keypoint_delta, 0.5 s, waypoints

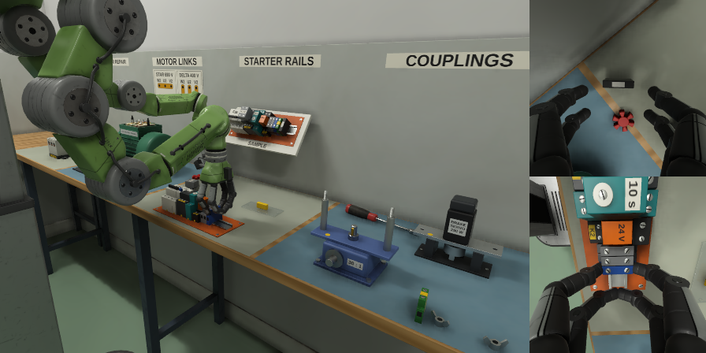R -128 388 901, 1 100 1, 62 -1 79, 32, tips 19 -24 145, 18 25 146, -18 5 140, -18 -5 140. L -223 375 1367, 17 98 4, 23 0 -97, 81, tips 19 48 147, 18 -48 147, -18 -48 147, -18 48 147. Base. Camera 439, 0 30 95, 100 -1 0

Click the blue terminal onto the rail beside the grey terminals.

R498495501512499508494500485t500538481i500450469m500472481r500528481 L501500501499500504501500495t500500500i500500500m500501500r500500500 B500500500
